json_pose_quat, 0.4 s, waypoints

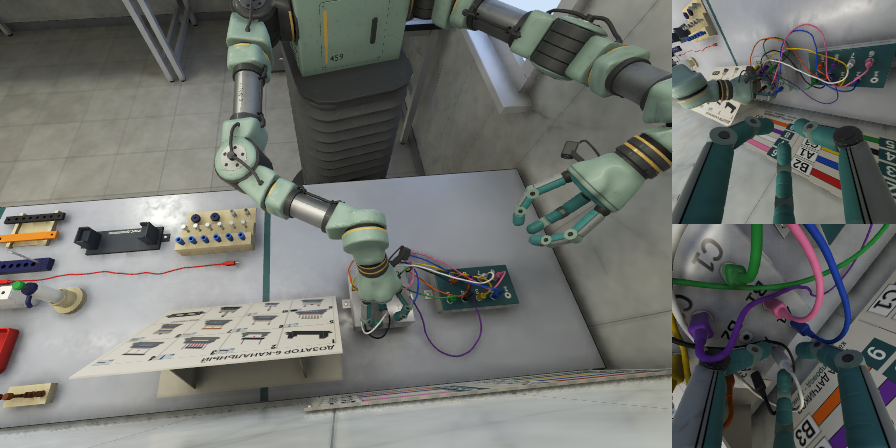R 714 -104 95, 49 12 -86, 87 -4 49, 32, tips 0 -24 146, 20 12 145, -21 12 145. L 678 138 319, 11 -60 -79, -14 78 -61, 27, tips 0 21 146, 19 -11 147, -19 -11 146. Base. Camera 802 -242 777, -44 12 -89, 28 96 0
{"right": {"position": [0.714, -0.104, 0.095], "rotation": [0.132, 0.687, 0.679, 0.225], "gripper": 0.032, "thumb": [0.000, -0.024, 0.146], "index": [0.020, 0.012, 0.145], "middle": [-0.021, 0.012, 0.145]}, "left": {"position": [0.678, 0.138, 0.319], "rotation": [0.028, -0.082, 0.943, -0.322], "gripper": 0.027, "thumb": [0.000, 0.021, 0.146], "index": [0.019, -0.011, 0.147], "middle": [-0.019, -0.011, 0.146]}, "base": [0.000, 0.000, 0.000]}

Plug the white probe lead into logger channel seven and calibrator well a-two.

{"right": {"position": [0.709, -0.101, 0.096], "rotation": [0.195, 0.625, 0.705, 0.273], "gripper": 0.030, "thumb": [0.000, -0.027, 0.148], "index": [0.025, 0.014, 0.148], "middle": [-0.024, 0.014, 0.148]}, "left": {"position": [0.678, 0.137, 0.319], "gripper": 0.028, "thumb": [0.000, 0.022, 0.146], "index": [0.019, -0.012, 0.147]}}
